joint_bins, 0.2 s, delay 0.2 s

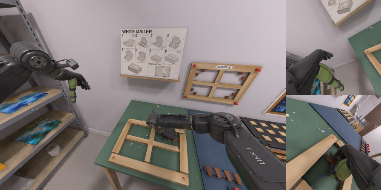R joints 82 14 -109 78 69 -103 156, 498 -145 -1, 1 -3 -100, 5 -100 3, 8, tips 18 30 106, 18 63 108, 6 43 71, -10 40 64, -21 39 58. L joints 94 64 -61 102 76 -91 35, 502 331 337, 1 0 -100, -100 0 -1, 96, tips 15 12 123, 21 -106 124, 4 -106 125, -13 -107 122, -28 -104 102. Torso joints 399. Base. Camera 113 6 588, 84 4 -54, 5 -100 0

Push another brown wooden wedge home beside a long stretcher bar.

128 128 128 128 128 128 128 0 128 128 128 128 128 128 128 128 127 128 128 126 128 128 127 128 128 128 128 128 128 128 255 128 128 128 128 128 128 128 128 128 128 128 128 128 128 128 128 128 128 128
